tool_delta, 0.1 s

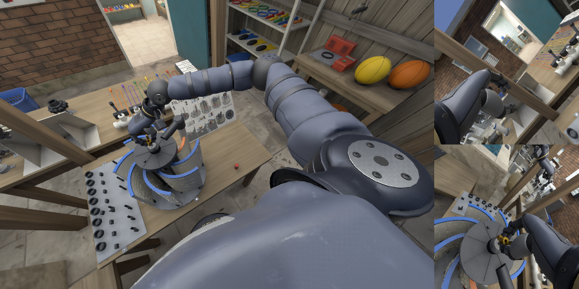R -268 471 308, -3 100 0, -96 -3 -29, 14, tips 14 31 124, 24 58 125, 7 60 125, -10 43 56, -22 42 51. L -734 420 266, -32 86 38, 18 46 -87, 34, tips 15 -22 124, 23 -71 125, 6 -71 126, -10 -40 66, -22 -39 60. Base. Head -30 58. Camera 1574, 0 85 53, 100 0 0

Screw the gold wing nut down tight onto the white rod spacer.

R500500511500500500487t502514496i499494498m499492497r500500500l500500500 L500500500t500500500i500500500m500501500r500500500l500500500 B500500500
